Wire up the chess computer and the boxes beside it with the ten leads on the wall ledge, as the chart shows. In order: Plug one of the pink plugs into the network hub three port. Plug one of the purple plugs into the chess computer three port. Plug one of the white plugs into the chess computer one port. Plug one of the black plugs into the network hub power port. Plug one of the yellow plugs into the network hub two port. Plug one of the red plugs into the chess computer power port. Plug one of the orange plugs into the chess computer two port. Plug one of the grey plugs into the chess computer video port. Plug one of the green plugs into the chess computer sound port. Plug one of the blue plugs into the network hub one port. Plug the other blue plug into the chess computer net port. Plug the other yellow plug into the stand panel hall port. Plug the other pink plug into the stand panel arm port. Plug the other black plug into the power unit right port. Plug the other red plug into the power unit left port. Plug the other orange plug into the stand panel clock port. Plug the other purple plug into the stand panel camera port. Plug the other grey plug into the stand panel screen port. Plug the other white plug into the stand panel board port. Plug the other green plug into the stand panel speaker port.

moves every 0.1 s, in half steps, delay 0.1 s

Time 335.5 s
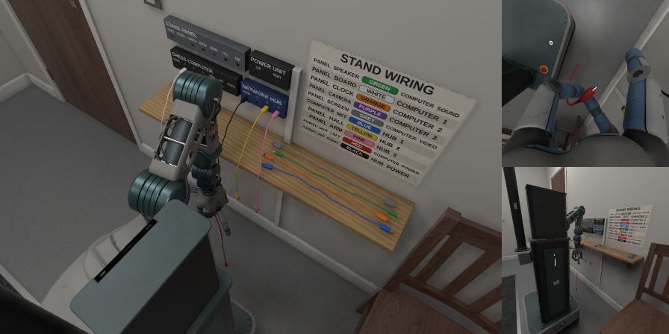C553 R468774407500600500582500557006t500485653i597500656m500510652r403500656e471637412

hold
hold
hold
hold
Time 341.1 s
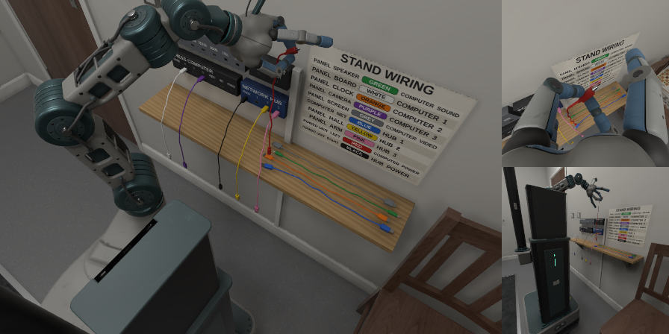C553 R525610416577554535495560420006t500485653i597500656m500510652r403500656e417608368

R505496509
hold
R498500501502500499500
hold
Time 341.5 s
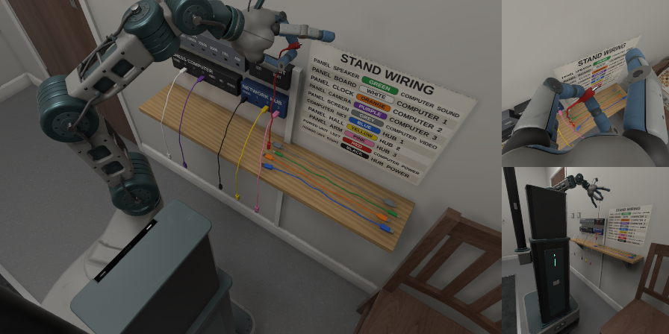C553 R526609418577553535495560420006t500485653i597500656m500510652r403500656e417608368

R500500500
hold
hold
hold
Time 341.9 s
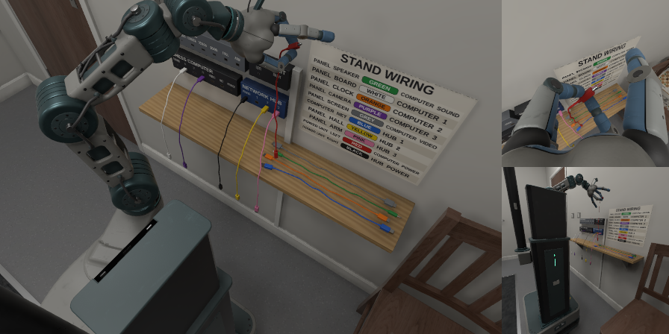C553 R526609418577553535495560420006t500485653i597500656m500510652r403500656e417608368

hold
hold
Rt500514492m500476483
hold
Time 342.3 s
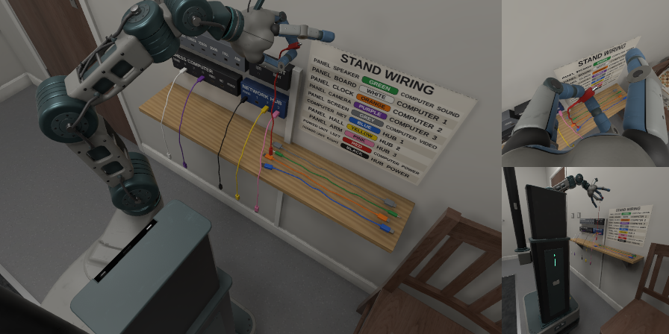C553 R526609418577553535495560420006t500485653i597500656m500510652r403500656e417608368

hold
hold
hold
hold
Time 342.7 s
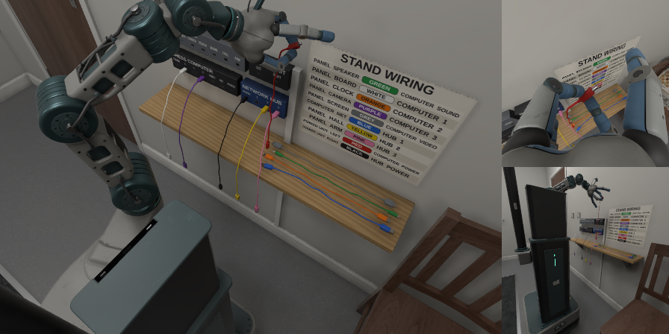C553 R526609418577553535495560420006t500485653i597500656m500510652r403500656e417608368

hold
hold
hold
hold
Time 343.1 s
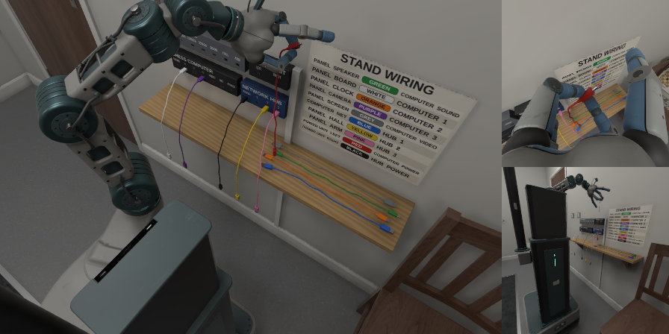C553 R526609418577553535495560420006t500485653i597500656m500510652r403500656e417608368

hold
hold
hold
hold
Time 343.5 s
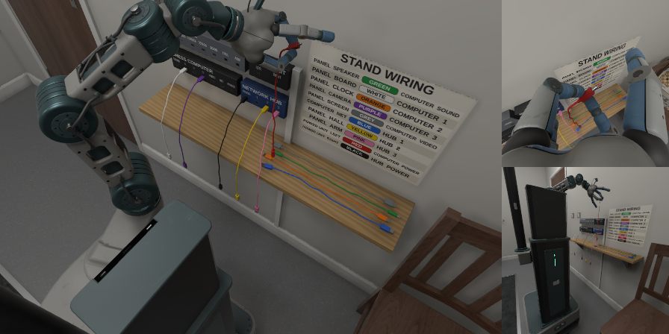C553 R526609418577553535495560420006t500485653i597500656m500510652r403500656e417608368

hold
hold
hold
hold
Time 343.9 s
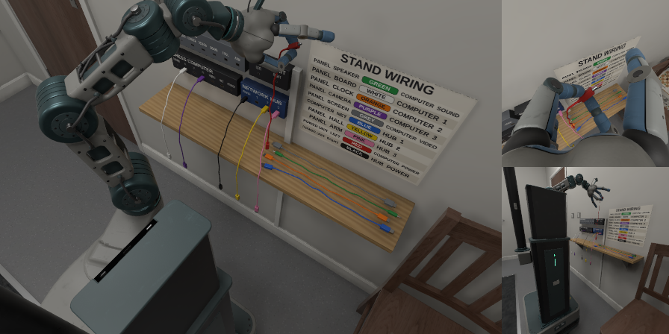C553 R526609418577553535495560420006t500485653i597500656m500510652r403500656e417608368

hold
hold
hold
hold
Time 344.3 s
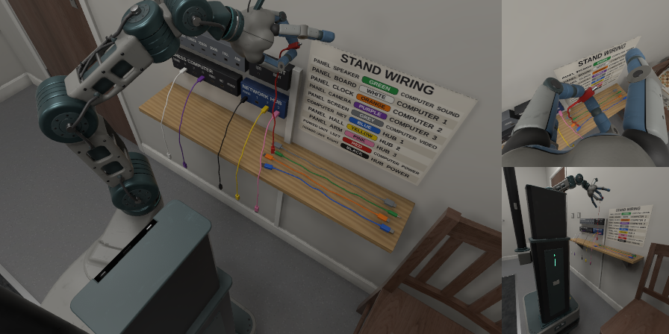C553 R526609418577553535495560420006t500485653i597500656m500510652r403500656e417608368

hold
hold
hold
hold
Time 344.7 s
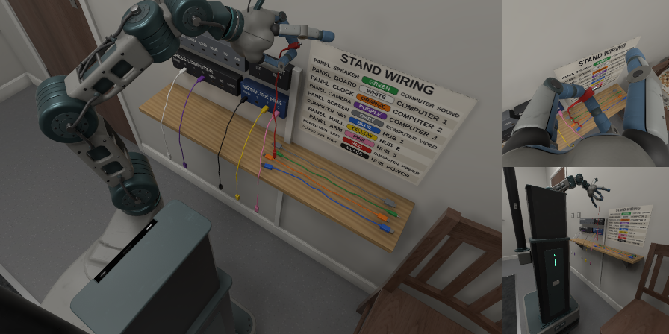C553 R526609418577553535495560420006t500485653i597500656m500510652r403500656e417608368

hold
hold
hold
hold
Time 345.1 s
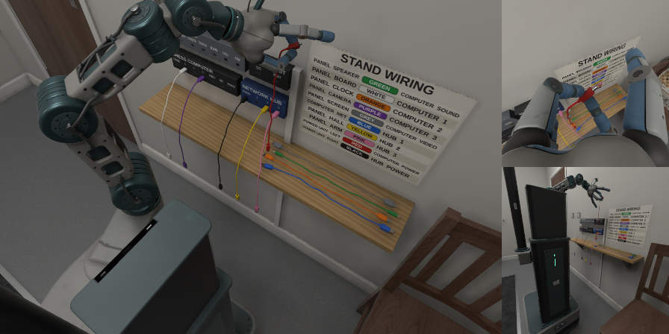C553 R526609418577553535495560420006t500485653i597500656m500509652r403500656e417608368

hold
hold
hold
hold
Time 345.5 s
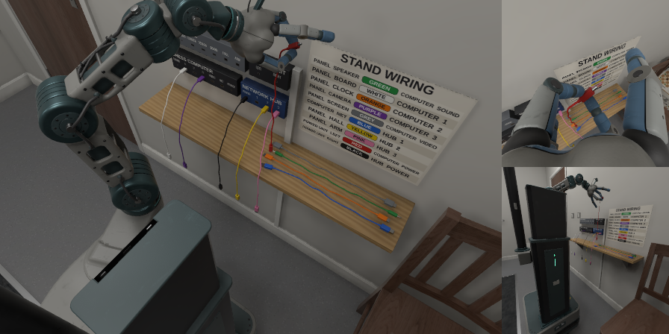C553 R526609418577553535495560420006t500485654i597500656m500509652r403500656e417608368

hold
hold
hold
hold
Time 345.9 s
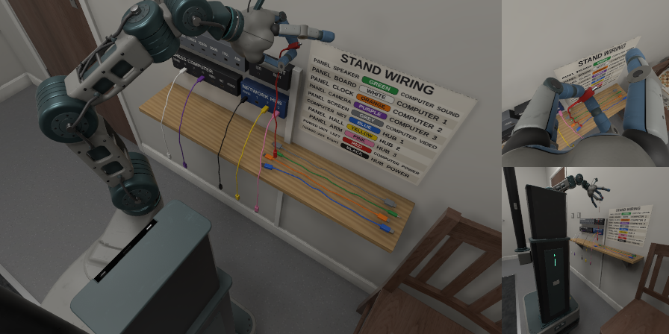C553 R526609418577553535495560420006t500485654i597500656m500509652r403500656e417608368

hold
hold
hold
Rt500515491m500477484
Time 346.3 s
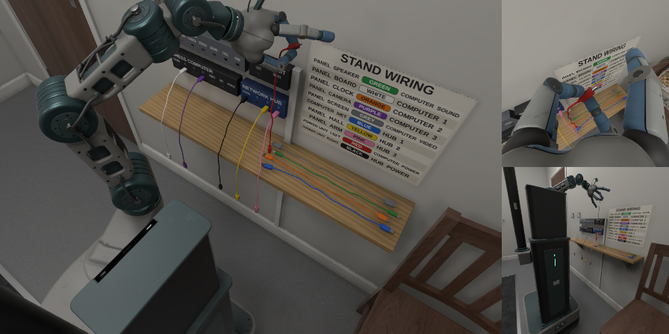C553 R526609418577553535495560420006t500485654i597500656m500509652r403500656e417608368

hold
hold
hold
hold
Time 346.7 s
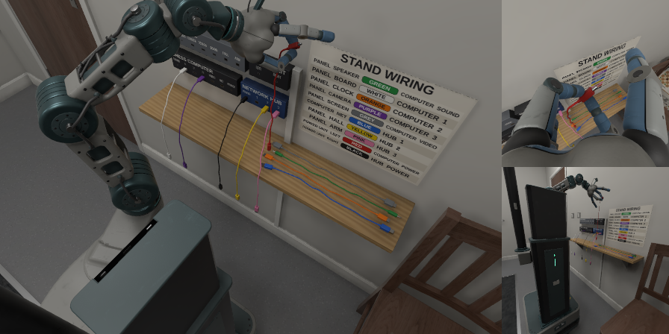C553 R526609418577553535495560420006t500485653i597500656m500510652r403500656e417608368

hold
hold
hold
hold
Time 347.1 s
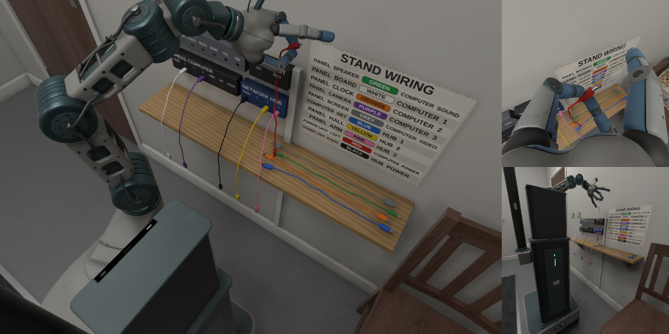C553 R526609418577553535495560420006t500485653i597500656m500510652r403500656e417608368

hold
hold
hold
hold
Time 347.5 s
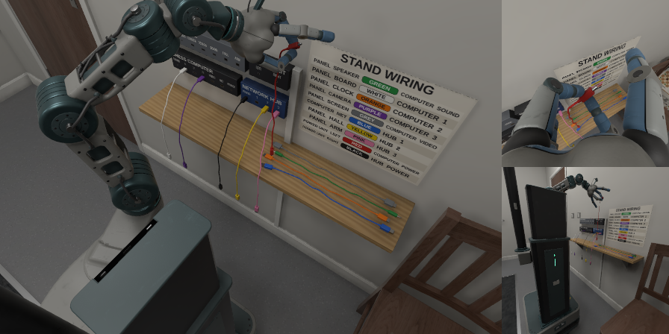C553 R526609418577553535495560420006t500485653i597500656m500510652r403500656e417608368

hold
hold
hold
hold
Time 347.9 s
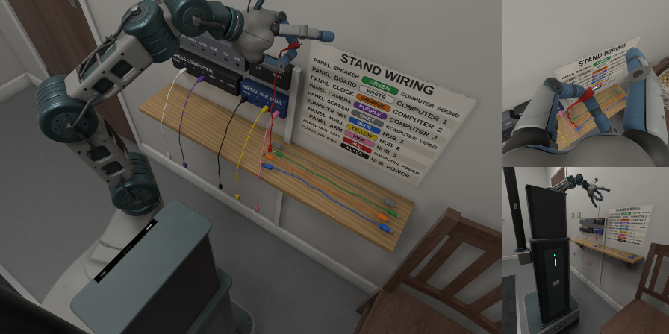C553 R526609418577553535495560420006t500485653i597500656m500510652r403500656e417608368

hold
hold
hold
hold
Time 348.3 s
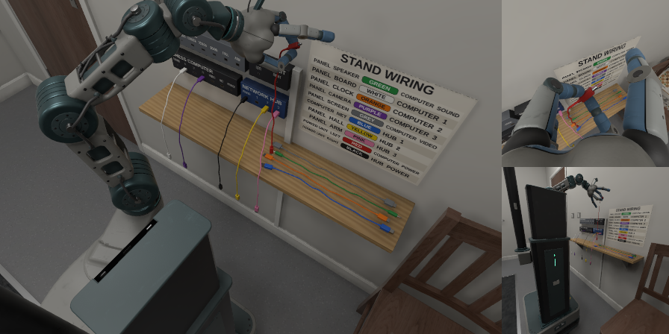C553 R526609418577553535495560420006t500485653i597500656m500510652r403500656e417608368

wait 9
R499500498
R499502498
R497506497
R496510495
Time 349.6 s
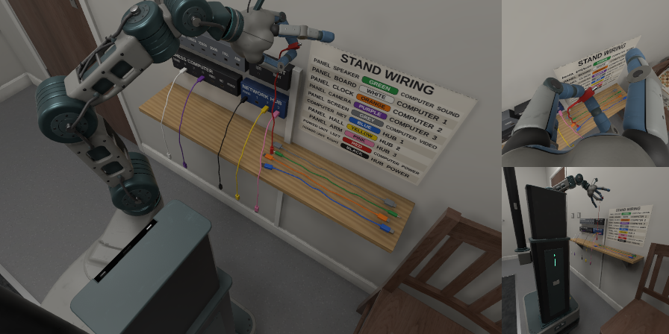C553 R526610418577553535495560420006t500485653i597500656m500510652r403500656e417608368

R494512492
R492512491
R492514491
R494516490
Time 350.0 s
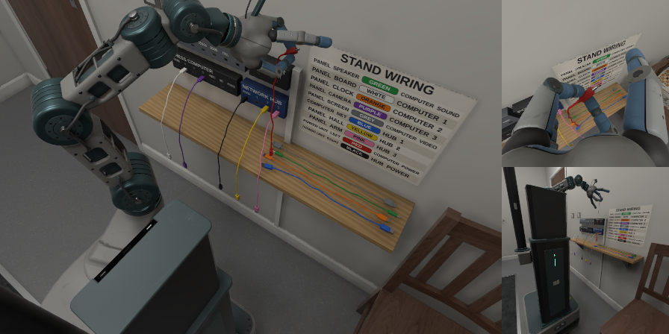C553 R524612416577553535495560420006t500485653i597500656m500510652r403500656e414609367

R494516490
R492514491
R492516491
R492516491
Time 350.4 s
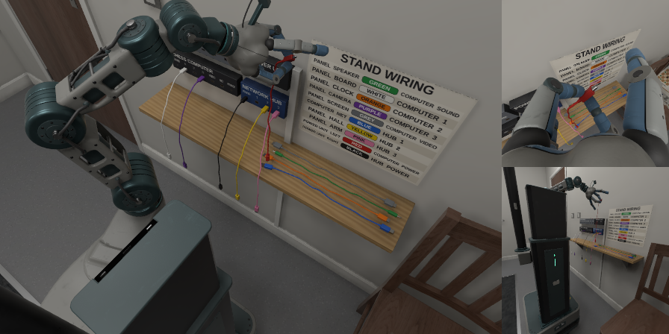C553 R523615414577553535495560420006t500485653i597500656m500510652r403500656e412610366

R494516492
R495518494
R498522494498500501500
R499522496
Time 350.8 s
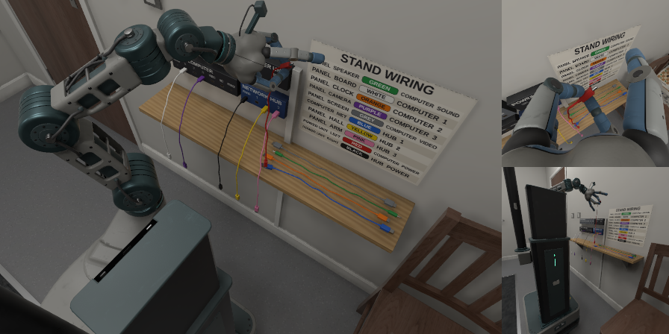C553 R522619413577553535495560420006t500485653i597500656m500510652r403500656e409611365

R503524495
R510528494498502501500
R521530488497502505500
R530534483495502507500
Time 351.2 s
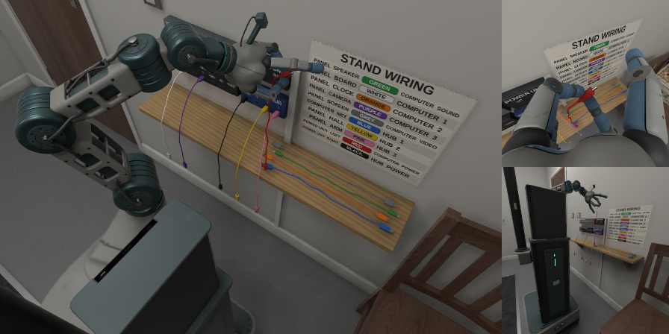C553 R523625411577554534494559420006t500485653i597500656m500510652r403500656e409611365

R545538476492504509500
R557542468491506511500
R567548462487506513500
R575552458487506516500
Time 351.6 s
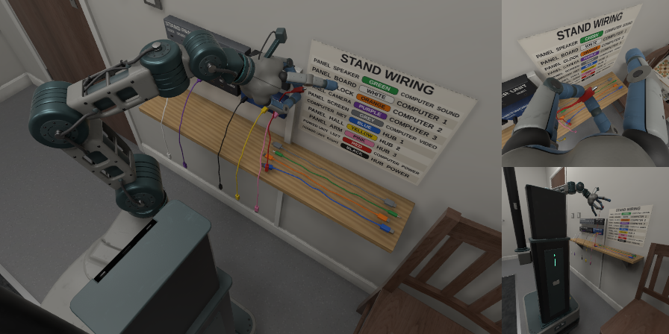C553 R533634405574561528487554417006t500485653i597500656m500510652r403500656e420609368

R576556457487508516500
R576558457487508516500
R573562460487508516500
R573566460487510516500
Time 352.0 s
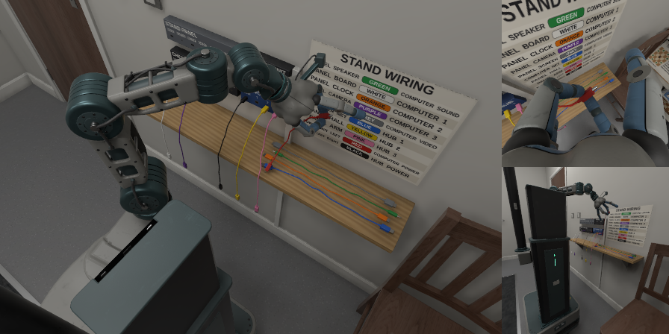C553 R549647395566573518476543413006t500485653i597500656m500510652r403500656e438607370

R570568462487510516500
R569570464489508515500
R569574464489508515500
R567576465489510515500
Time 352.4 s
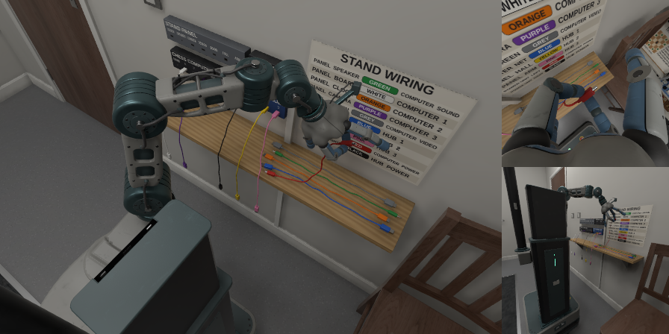C553 R564662387557582507466531411006t500485653i597500656m500510652r403500656e458610371

R564578467489510515500
R564578467489510515500
R564578467489510515500
R562580469489510515500
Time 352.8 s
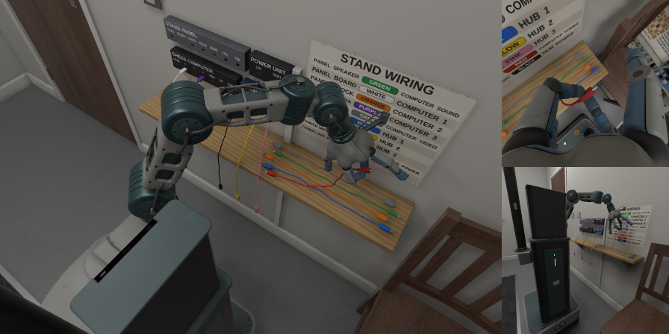C553 R578679379547588496456519412006t500485653i597500656m500510652r403500656e479618372

R560582468490510513500
R558584470492508512500
R555582469492508512500
R552580472493508511500
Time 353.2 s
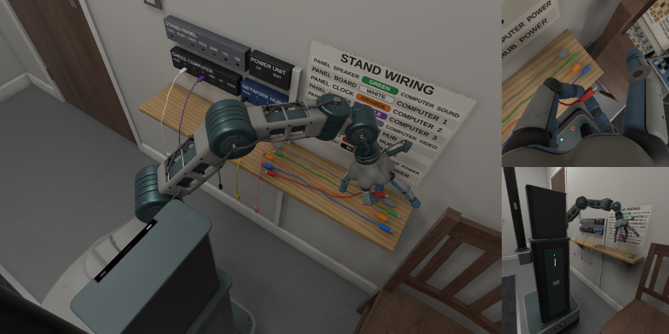C553 R591697372536592487449508414006t500485653i597500656m500510652r403500656e499633372

R543570477494506508500
R536556480495504507500
R524538488
R516524492498502501500
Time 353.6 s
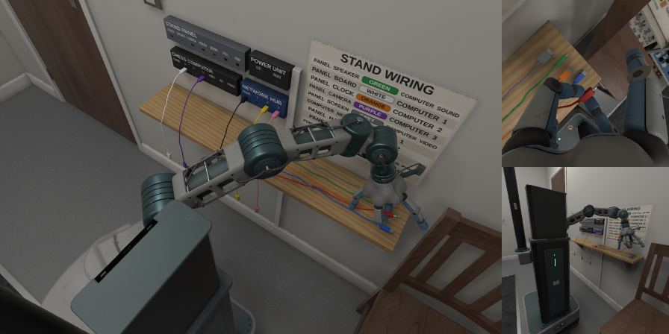C553 R599711367529594482445501417006t500485653i597500656m500510652r403500656e511646370

R509508498
hold
R499500498
hold
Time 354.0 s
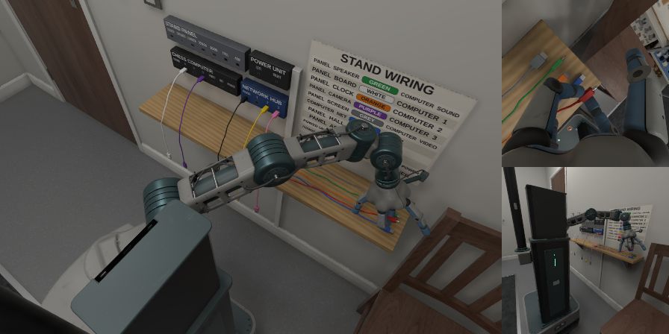C553 R601713366528594481444500417006t500485653i597500656m500510652r403500656e513649370

hold
hold
Rt500514493m500478485r486500492
hold
Rr486500492
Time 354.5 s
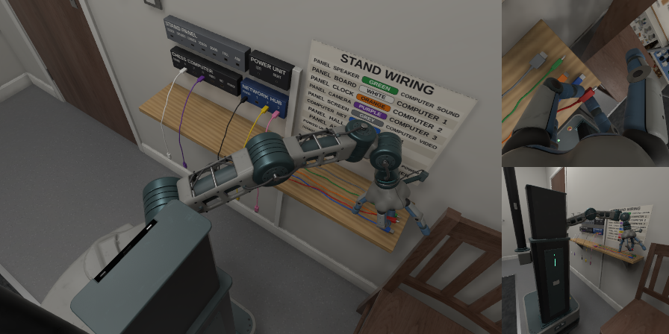C553 R600713366528594481444500417006t500485654i597500656m500510652r400500654e513648370

Rt500515492r487500491
Rr487500490
Rr490500491
Rr492500493
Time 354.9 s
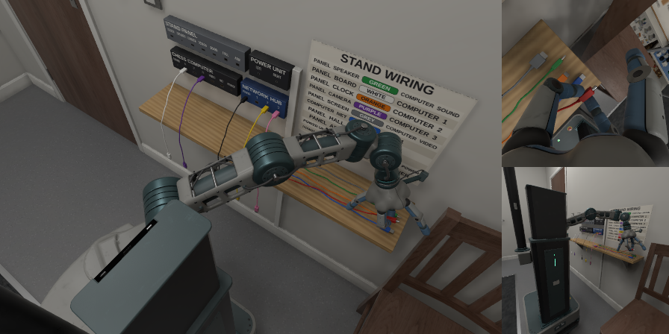C553 R600713366528594481444500417006t500484654i597500656m500509652r381500642e513648370

hold
hold
R501508502504502502500
R504516502511502507500
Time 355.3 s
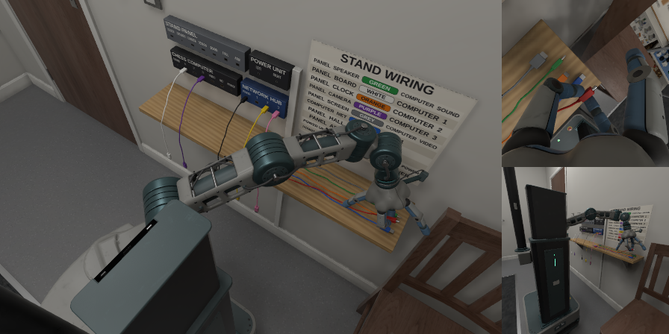C553 R600713366528594481444500417006t500484654i597500656m500509652r375500636e513648370

R507528502519504510500
R510536502526506512500
R508538504526506512500
R506534501522506510500
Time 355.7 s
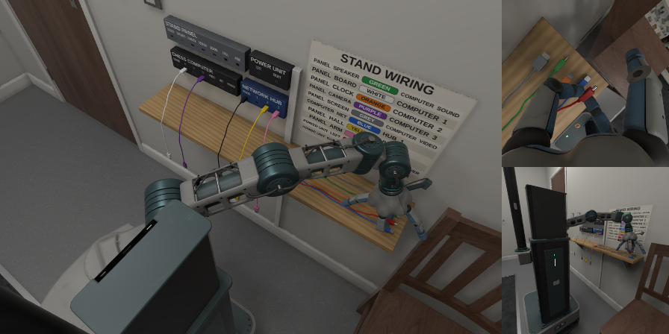C553 R602720367521598494441508420006t500485654i597500656m500509652r374500636e518656362

R503528500
R500520500507500502500
R500514503
R500508497
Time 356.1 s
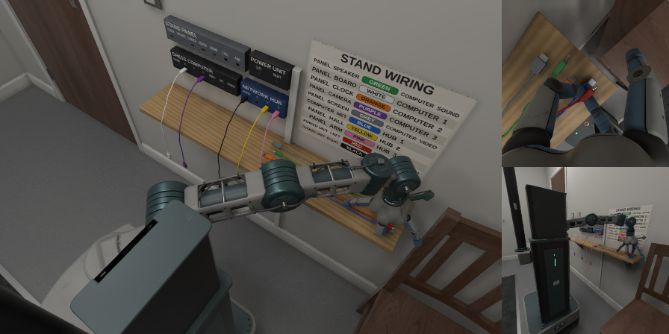C553 R602726368517599501439511421006t500484654i597500656m500509652r374500636e519659359

R502504499
hold
hold
hold
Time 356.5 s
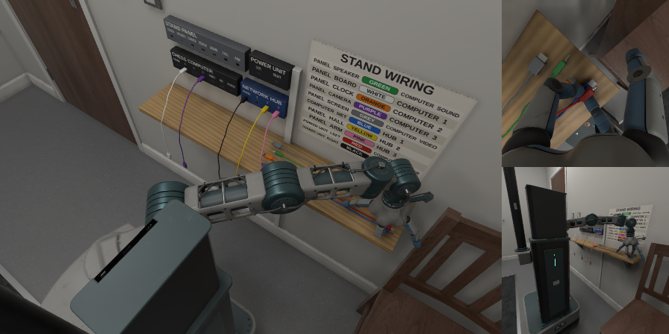C553 R602726368517599502439512421006t500485654i597500656m500509652r374500636e519660358

hold
R500504503
hold
R500504503
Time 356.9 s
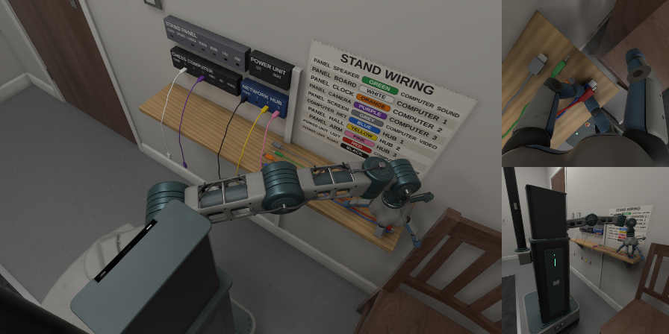C553 R602727368517599502439512421006t500485654i597500656m500509652r374500636e519660358

hold
hold
Rt500505497m500491494
Rt500491498m500506500
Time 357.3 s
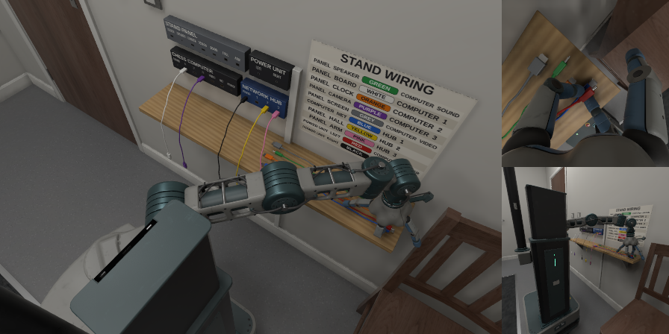C553 R602727368517599502439512422006t500485654i597500656m500509652r374500636e519660358

hold
Rt500492497m500506500
Rt500492502m500508502
Rt500494504m500505504
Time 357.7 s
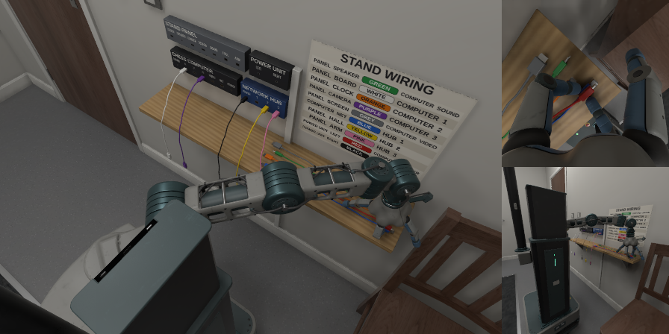C553 R602727368517599502439512421023t500474652i597500656m500516652r374500636e519660358

Rt500496505m500500502
Rt500498504m500498502
Rm500499502
hold
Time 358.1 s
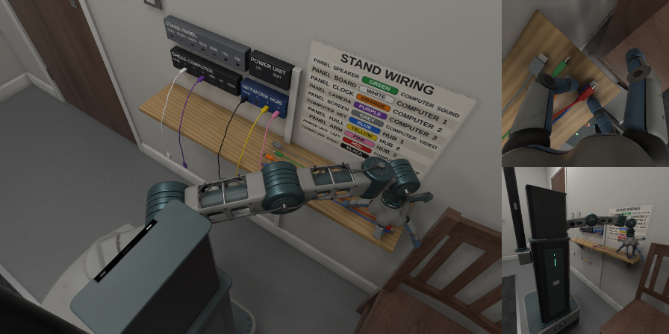C553 R602727368517599502439512421028t500470657i597500656m500517655r374500636e519660358

Rt500501500
Rm500501501
R500500500m500502501
R500494500t500500499m500503502
R497484500502502499500m500504502
R494468502501508494500m500501501
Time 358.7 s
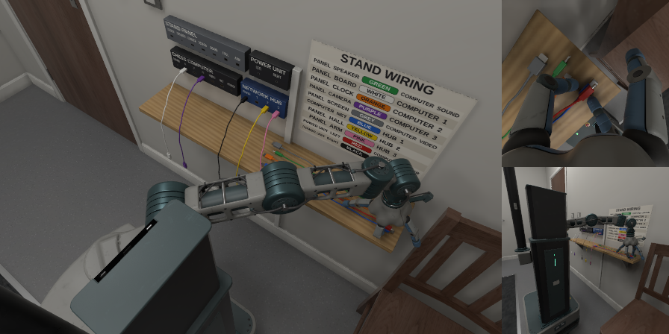C553 R602726368517599502439512422030t500471657i597500656m500519658r374500636e519659358

R490456506501514489500m500499500
R486452512500524479500
R483454511500536472500t500499501
R479460515496542467500m500499500
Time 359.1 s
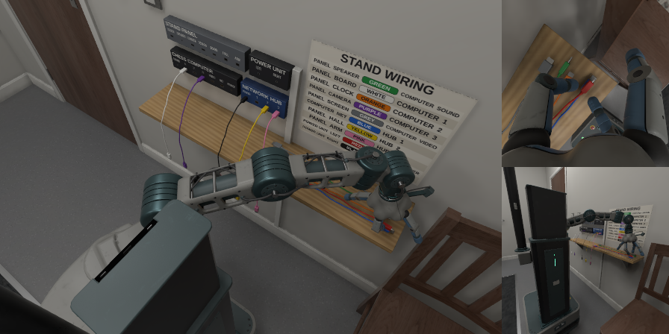C553 R600717369528596500431521431030t500470657i597500656m500519658r374500636e508647366

R477470516493544467500
R479478518490544466500
R479486518487544466500
R481490518484542469500
